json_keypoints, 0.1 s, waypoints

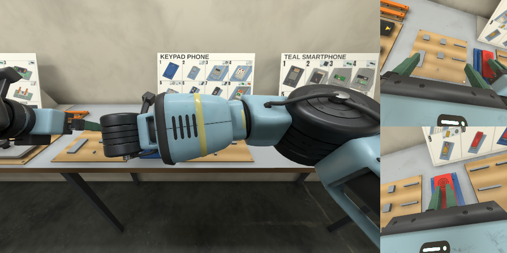R 613 117 52, 82 -1 -57, -1 -100 0, 12. L 548 312 110, 75 0 -67, 1 -100 0, 110. Base. Head 0 35. Camera 263 0 315, 82 0 -58, 0 -100 0
{"right": {"points": [515.0, 118.3, 120.9, 613.5, 133.5, 52.1, 613.2, 101.4, 52.1]}, "left": {"points": [457.9, 312.0, 189.8, 548.0, 247.4, 110.2, 547.0, 377.4, 109.7]}, "base": [0.0, 0.0, 0.000], "head": [0.001, 0.615]}

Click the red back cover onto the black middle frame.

{"right": {"points": [514.9, 116.8, 107.3, 613.4, 133.5, 38.8, 613.5, 101.4, 38.8]}, "left": {"points": [457.7, 312.3, 189.4, 547.2, 246.9, 109.8, 547.3, 376.9, 109.3]}, "base": [0.4, 0.4, 0.000], "head": [-0.001, 0.616]}
